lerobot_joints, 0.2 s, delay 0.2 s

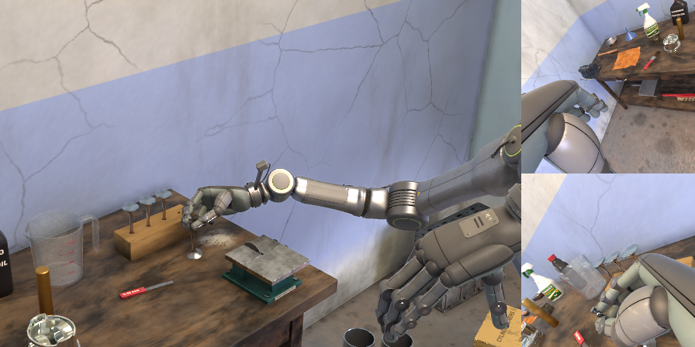R joints 23 40 74 85 -32 33, 797 -450 102, 52 81 -28, 84 -54 0, 4, tips 18 44 148, 28 66 150, 7 66 149, -12 49 70, -26 48 64. L joints 23 135 124 119 -55 37, 442 405 490, 0 0 -100, -100 0 0, 114, tips 18 13 147, 25 -124 148, 5 -124 149, -15 -125 145, -33 -123 122. Torso joints 765. Camera 696 1147 1057, -3 -89 -46, -100 2 4
{"right_j1.pos": 22.6, "right_j2.pos": 40.0, "right_j3.pos": 74.3, "right_j4.pos": 84.5, "right_j5.pos": -31.6, "right_j6.pos": 33.3, "right_grip.pos": 3, "right_thumb_x.pos": 17.9, "right_thumb_y.pos": 44.2, "right_thumb_z.pos": 147.9, "right_index_x.pos": 28.1, "right_index_y.pos": 65.7, "right_index_z.pos": 149.8, "right_middle_x.pos": 7.1, "right_middle_y.pos": 66.3, "right_middle_z.pos": 149.1, "right_ring_x.pos": -12.2, "right_ring_y.pos": 49.2, "right_ring_z.pos": 69.9, "right_little_x.pos": -26.1, "right_little_y.pos": 48.0, "right_little_z.pos": 63.9, "left_j1.pos": 22.9, "left_j2.pos": 135.3, "left_j3.pos": 124.0, "left_j4.pos": 118.9, "left_j5.pos": -54.8, "left_j6.pos": 37.2, "left_grip.pos": 100, "left_thumb_x.pos": 17.9, "left_thumb_y.pos": 12.6, "left_thumb_z.pos": 147.0, "left_index_x.pos": 25.1, "left_index_y.pos": -124.1, "left_index_z.pos": 148.4, "left_middle_x.pos": 4.8, "left_middle_y.pos": -124.5, "left_middle_z.pos": 149.1, "left_ring_x.pos": -14.9, "left_ring_y.pos": -125.1, "left_ring_z.pos": 144.7, "left_little_x.pos": -33.4, "left_little_y.pos": -122.9, "left_little_z.pos": 122.4, "t1.pos": 765.4}

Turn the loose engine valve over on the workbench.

{"right_j1.pos": 26.3, "right_j2.pos": 38.7, "right_j3.pos": 81.8, "right_j4.pos": 51.3, "right_j5.pos": -46.5, "right_j6.pos": 53.7, "right_grip.pos": 0, "right_thumb_x.pos": 18.1, "right_thumb_y.pos": 51.3, "right_thumb_z.pos": 146.0, "right_index_x.pos": 27.4, "right_index_y.pos": 61.9, "right_index_z.pos": 148.6, "right_middle_x.pos": 6.9, "right_middle_y.pos": 62.8, "right_middle_z.pos": 147.5, "right_ring_x.pos": -12.4, "right_ring_y.pos": 49.4, "right_ring_z.pos": 69.6, "right_little_x.pos": -25.4, "right_little_y.pos": 48.0, "right_little_z.pos": 64.5, "left_j1.pos": 22.7, "left_j2.pos": 135.5, "left_j3.pos": 123.9, "left_j4.pos": 119.0, "left_j5.pos": -54.5, "left_j6.pos": 37.1, "left_grip.pos": 100, "left_thumb_x.pos": 17.9, "left_thumb_y.pos": 12.6, "left_thumb_z.pos": 147.0, "left_index_x.pos": 25.1, "left_index_y.pos": -124.1, "left_index_z.pos": 148.4, "left_middle_x.pos": 4.8, "left_middle_y.pos": -124.5, "left_middle_z.pos": 149.1, "left_ring_x.pos": -14.9, "left_ring_y.pos": -125.1, "left_ring_z.pos": 144.7, "left_little_x.pos": -33.4, "left_little_y.pos": -122.9, "left_little_z.pos": 122.4, "t1.pos": 765.3}
